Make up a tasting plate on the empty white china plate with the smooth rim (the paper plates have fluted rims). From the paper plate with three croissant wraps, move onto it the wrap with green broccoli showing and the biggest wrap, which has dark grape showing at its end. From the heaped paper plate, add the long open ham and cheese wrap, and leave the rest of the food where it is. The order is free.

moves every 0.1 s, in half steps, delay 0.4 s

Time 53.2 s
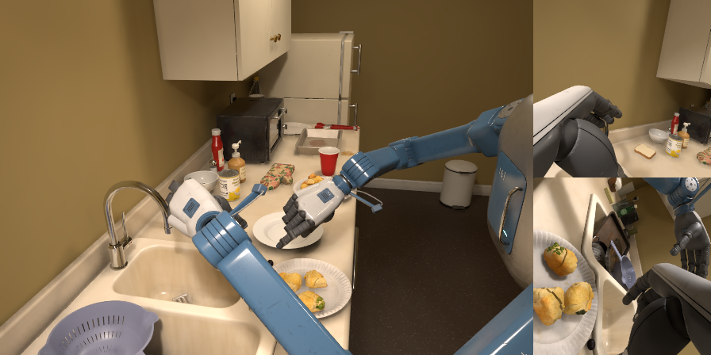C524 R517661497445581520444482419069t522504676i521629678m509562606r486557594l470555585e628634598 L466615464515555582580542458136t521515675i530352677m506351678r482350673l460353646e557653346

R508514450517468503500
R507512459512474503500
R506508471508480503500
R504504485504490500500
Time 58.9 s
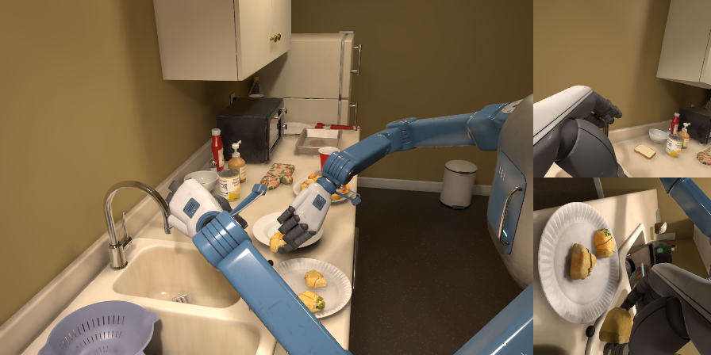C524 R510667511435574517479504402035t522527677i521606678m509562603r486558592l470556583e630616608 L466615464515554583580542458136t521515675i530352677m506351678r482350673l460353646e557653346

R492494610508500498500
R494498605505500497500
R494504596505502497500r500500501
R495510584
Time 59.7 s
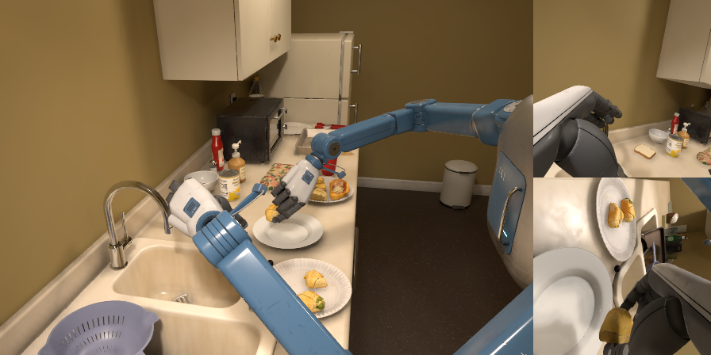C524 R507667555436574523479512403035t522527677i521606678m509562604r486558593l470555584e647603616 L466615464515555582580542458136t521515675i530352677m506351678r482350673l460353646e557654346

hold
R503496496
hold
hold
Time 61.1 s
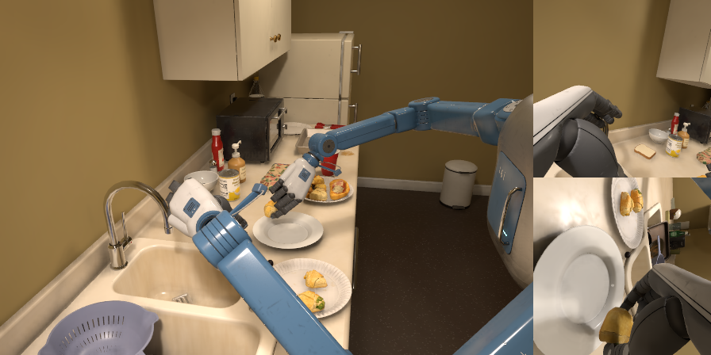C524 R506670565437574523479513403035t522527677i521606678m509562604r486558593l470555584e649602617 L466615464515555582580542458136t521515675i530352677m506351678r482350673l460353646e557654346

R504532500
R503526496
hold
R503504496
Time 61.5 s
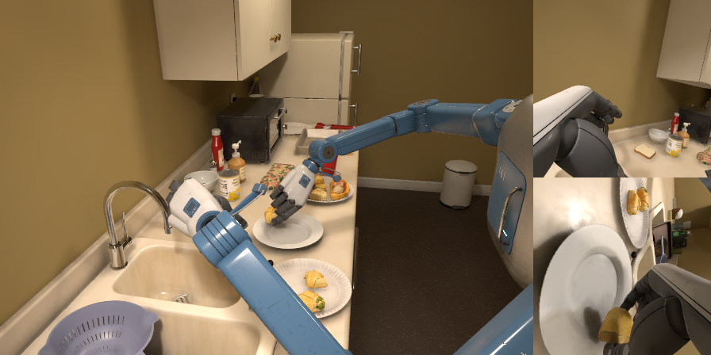C524 R506678566437574523479513403035t522527677i521606678m509562604r486558593l470555584e649605616 L466615464515555582580542458136t521515675i530352677m506351678r482350673l460353646e557654346

hold
hold
Rt499500500i501500500
Rt500494500i500506500m499500501
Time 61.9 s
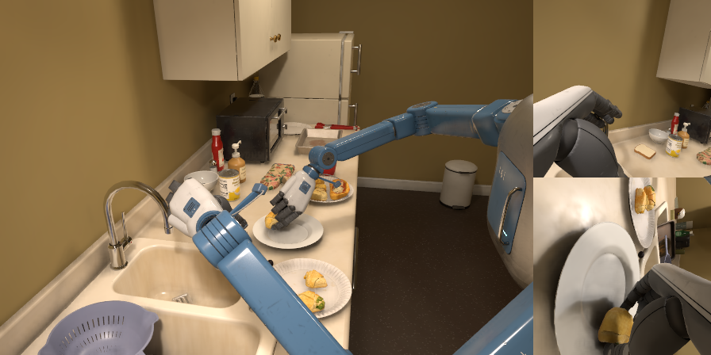C524 R506682565437574523479513403035t522527677i521606678m509562604r486558593l470555584e649606616 L466615464515555582580542458136t521515675i530352677m506351678r482350673l460353646e557654346

Rt500488500i500511500r500499501l500500501
Rt500487500i500512500m500500501
hold
Rm500500501
Rt500499500
hold
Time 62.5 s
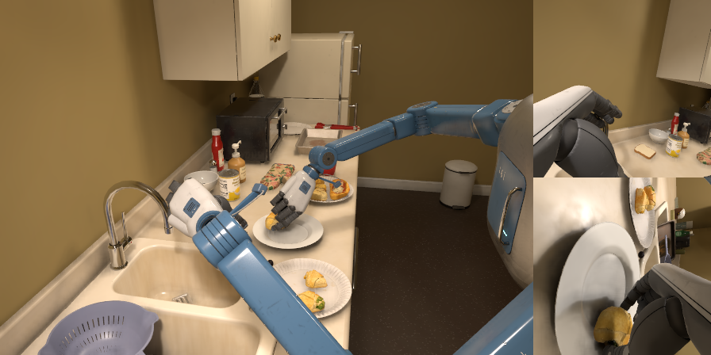C524 R506682565437574523479513403048t521519677i521615678m508562605r486557593l470555584e649606616 L466615464515555582580542458136t521515675i530352677m506351678r482350673l460353646e557654346

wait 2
R505474497t500497500i500503500
R509450496
R512430492
R513432485
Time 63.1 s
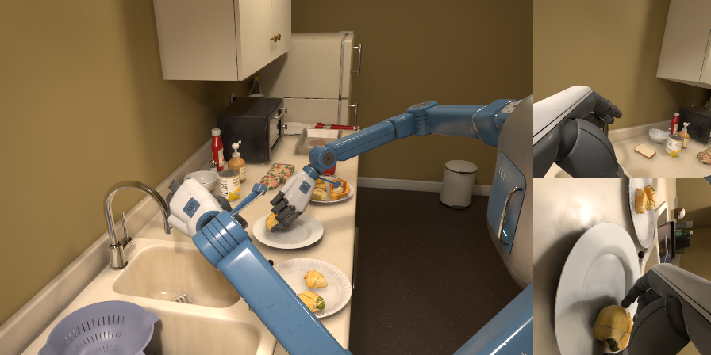C524 R506682565437574523479513403057t521513677i521620678m509562606r486557594l470555585e649606616 L466615464515555582580542458136t521515675i530352677m506351678r482350673l460353646e557654346

R511438473496506495500
R510454460489512492500e484490499
R508470441483520488500e471496496
R509484430478526486500e468506493
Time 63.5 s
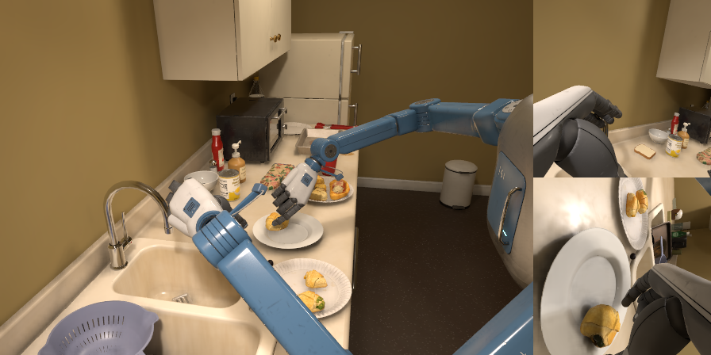C524 R508671564436573524479513403061t521510677i521623678m509562606r486557594l470555585e651602617 L466615464515555582580542458136t521515675i530352677m506351678r482350673l460353646e557654346

R513494419477528484500e462514489
R511494415477528484500
R513496414477528484500
R511498415475528485500
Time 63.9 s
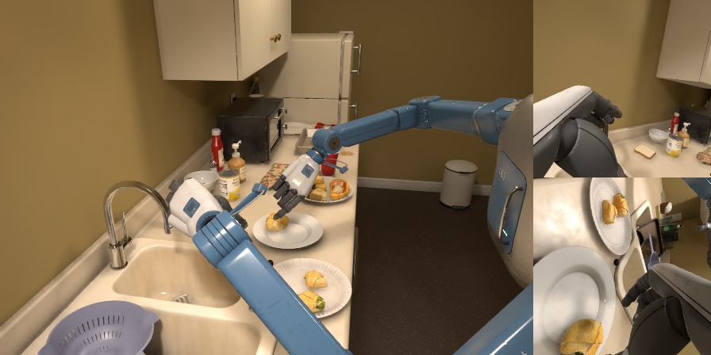C524 R510665554445581523467505406061t521510677i521623678m509562606r486557594l470555585e648601617 L466615464515555582580542458136t521515675i530352677m506351678r482350673l460353646e557654346

R512498417475528485500
R512498417475528485500
R514498416477528484500
R512498417477528484500
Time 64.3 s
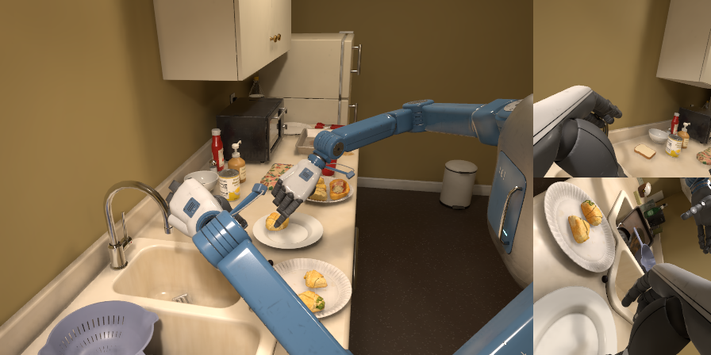C524 R513665538459589518449494414061t521510677i521623678m509562606r486557594l470555585e641605614 L466615464515555582580542458136t521515675i530352677m506351678r482350673l460353646e557653346

R512498417477528484500e454528477
R513500419477530484500
R513500419477528484500
R513500419475528485500
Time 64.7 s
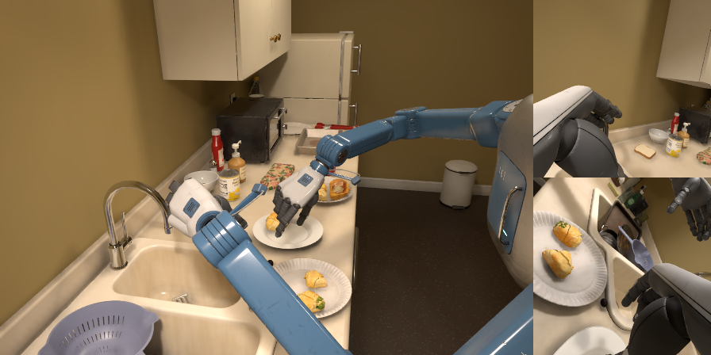C524 R516666521473596510432488428061t521510677i521623678m509562606r486557594l470555585e634611610 L466615464515555582580542458136t521515675i530352677m506351678r482350673l460353646e557653346

R512500422476528487500
R514500421477528484500
R516500420477528484500
R513500419477528484500
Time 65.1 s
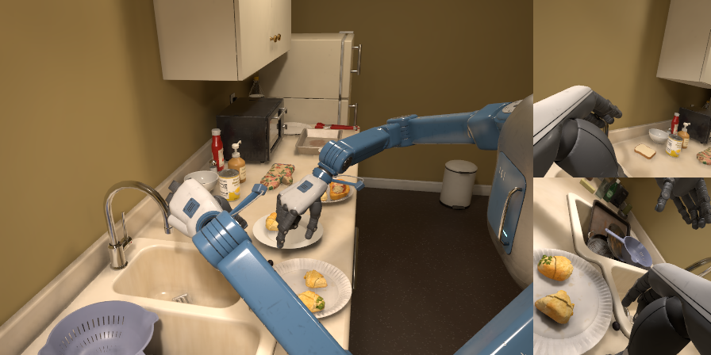C524 R518666504485599498417486445061t521510677i521623678m509562606r486557594l470555585e626617605 L466615464515555582580542458136t521515675i530352677m506351678r482350673l460353646e557654346

R514502421478528486500e460542457
R514502421477528484500e462542456
R515502423477528484500e465544453
R514500425478526486500e468546451
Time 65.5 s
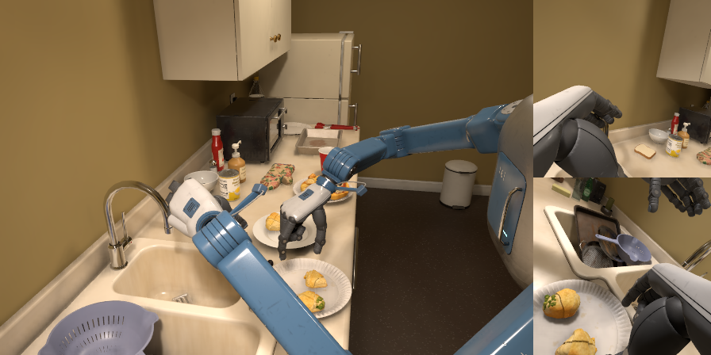C524 R521667488494598483407488466061t521510677i521623678m509562606r486557594l470555585e618626598 L466615464515555582580542458136t521515675i530352677m506351678r482350673l460353646e557653346

R513502439484522490500
R510500456488516493500
R507500477
R504498494497502499500
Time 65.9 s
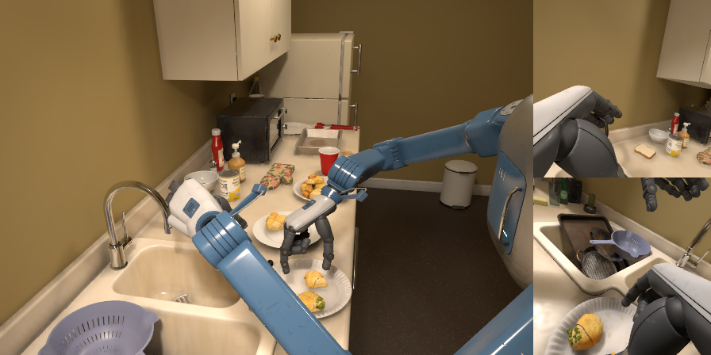C524 R524667471500595468401495486061t521510677i521623678m509562606r486557594l470555585e612635589 L466615464515554582580542458136t521515675i530352677m506351678r482350673l460353646e557653346

hold
hold
hold
hold
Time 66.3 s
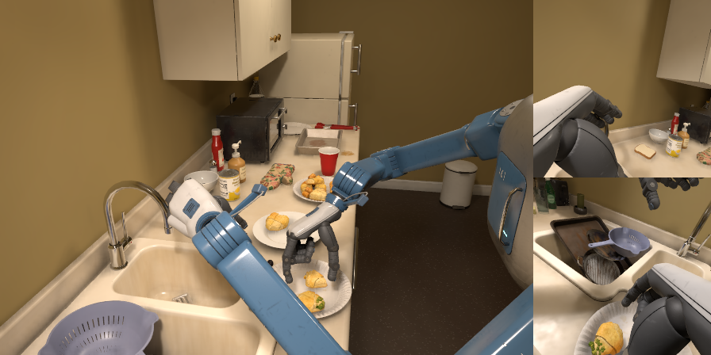C524 R525668465501593463400498494061t521510677i521623678m509562606r486557594l470555585e610639585 L466615464515554582580542458136t521515675i530352677m506351678r482350673l460353646e557653346

hold
R502498504
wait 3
R504518494
R507538488
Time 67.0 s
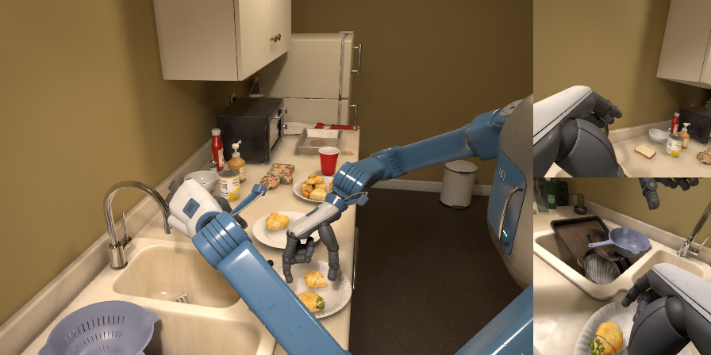C524 R525668466501593463400498493061t521510677i521623678m509562606r486557594l470555585e610639585 L466615464515554583580542458136t521515675i530352677m506351678r482350673l460353646e557653346

R508552485
R507548486
R505542491
R505536496
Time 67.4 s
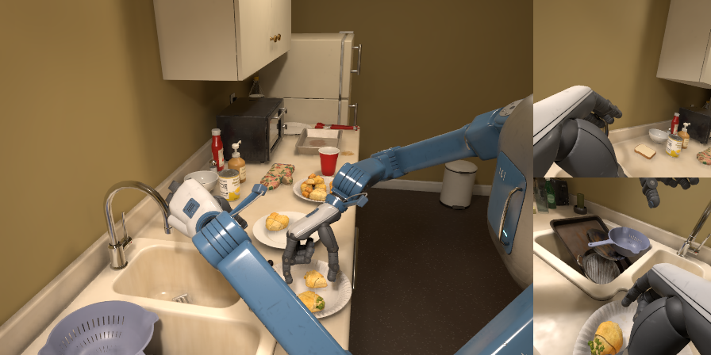C524 R525671465501593463400498493061t521510677i521623678m509562606r486557594l470555585e611641584 L466615464515554582580542458136t521515675i530352677m506351678r482350673l460353646e557653346

R502534499e505510497
R502532499
R503520501
hold
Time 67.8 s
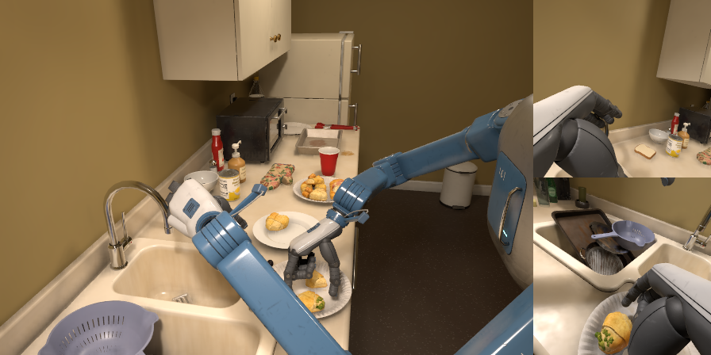C524 R526680463501593463400498493061t521510677i521623678m509562606r486557594l470555585e613645582 L466615464515554582580542458136t521515675i530352677m506351678r482350673l460353646e557653346

hold
Rt500504500i500498500
Rt500507500i500494500
Rt500511500i500491500
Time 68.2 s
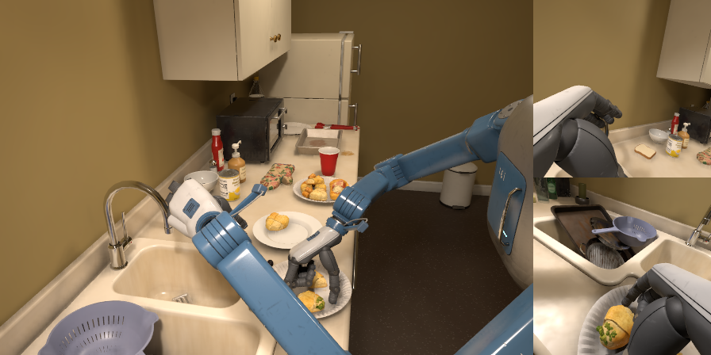C524 R526685463501593463400498493061t521510677i521623678m509562606r486557594l470555585e614647583 L466615464515554582580542458136t521515675i530352677m506351678r482350673l460353646e557654346

Rt500512500i500490500
Rt499510500i500490500
Rt499502500i500497500m500500499r500500499l500500499
Rt500506499i501493499m500500496r500501497l500501497
Rt500510499i501489499m500499495r500500496l501501496
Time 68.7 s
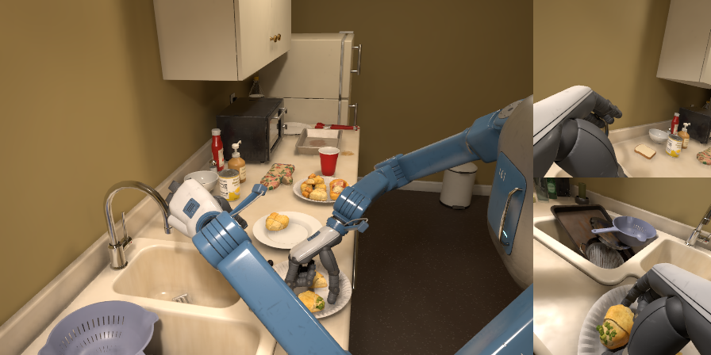C524 R526685463501593463400498493050t522518677i521615678m509562606r486557594l470555585e614647582 L466615464515554582580542458136t521515675i530352677m506351678r482350673l460353646e557654346

Rt500510499i501490499m500500495r500500496l501501496
Rt500510499i500491499m500500495r500500496l501501496
Rt500507499m501500496r500500496l501501497
Rt500504500i500496500m501500496r499501496l500501497
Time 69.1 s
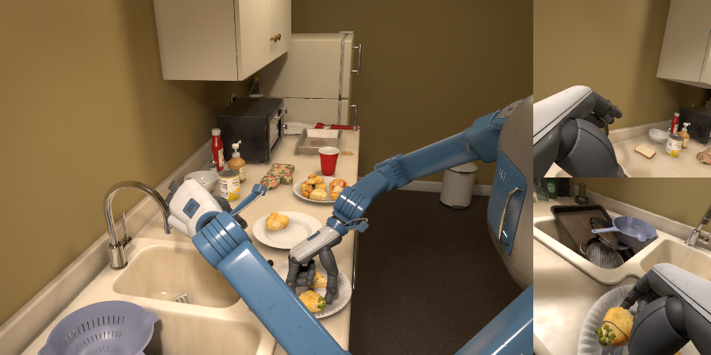C524 R526685463501593463400498493039t522524676i522608678m509562603r486557592l470556582e614647582 L466615464515554582580542458136t521515675i530352677m506351678r482350673l460353646e557654346

Ri500498500m500500496r499501496l500501497
R502494499t500501500i500499500m500501498r499502498l500500499
R502476499m500501502r500501501l500499501
R503456501m500500504r500500503l501498503
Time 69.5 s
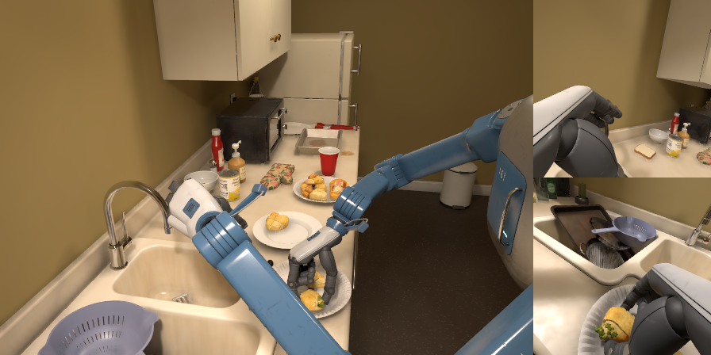C524 R526685463501593463400498493029t522531676i522601678m509562597r486557586l470557578e614647582 L466615464515554582580542458136t521515675i530352677m506351678r482350673l460353646e557654346

R502438504t500501500i500499500m500500505r500499504l501499504
R500436509m500500504r500500504
R493438523m500500504r500500503l500500503
R489446543501500502500r500500503e501458530
